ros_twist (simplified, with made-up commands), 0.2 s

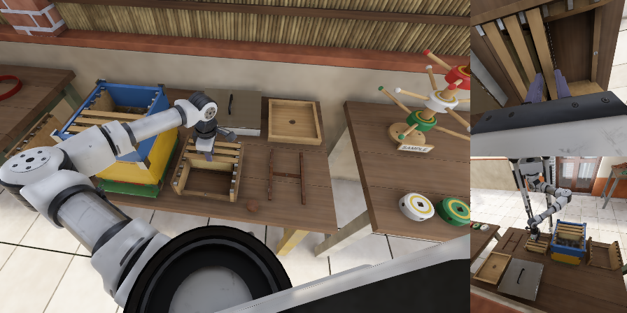R 692 -45 98, 0 0 -100, -92 39 0, 24. Base. Head -15 54. Camera 240 -19 708, 56 -15 -81, -26 -97 0

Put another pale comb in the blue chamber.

twist: {linear: {x: 0.000, y: 0.000, z: -0.077}, angular: {x: 0.00, y: 0.00, z: 0.00}}
gripper: {position: 0.024}
cmd_vel: {linear: {x: 0.000, y: 0.000}, angular: {z: 0.00}}
head: {pan: 0.00, tilt: 0.00}
